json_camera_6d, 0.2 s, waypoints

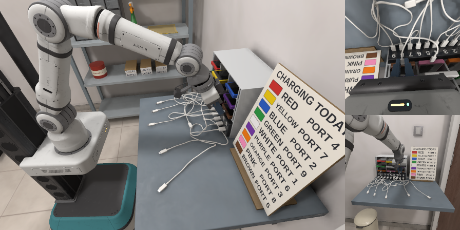R 167 -20 632, 54 60 60, -11 -65 75, 11. Camera 508, -5 -75 -66
{"arm": {"position": [0.167, -0.020, 0.632], "rotation": [-0.836, 0.469, 0.285, -0.110, -0.652, 0.750], "gripper": 0.011}}

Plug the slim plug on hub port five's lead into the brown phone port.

{"arm": {"position": [0.168, -0.020, 0.633], "rotation": [-0.829, 0.478, 0.289, -0.111, -0.647, 0.754], "gripper": 0.019}}
